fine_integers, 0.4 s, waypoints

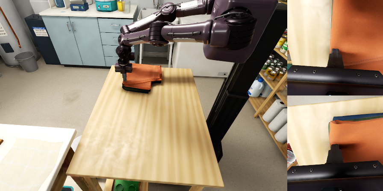R 631 -133 856, 0 0 -100, -98 -18 0, 0. L 602 21 855, 0 0 -100, -98 -18 0, 0. Base. Camera 258 837 1505, 18 -71 -68, -97 -25 1
63146,-13256,85551,24171,-20063,12,0,60184,2085,85525,24134,-20079,81,0,0,0,0

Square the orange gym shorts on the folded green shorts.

63103,-13236,85261,24176,-20059,28,31,60135,2088,85298,24131,-20084,70,13,-2,4,2
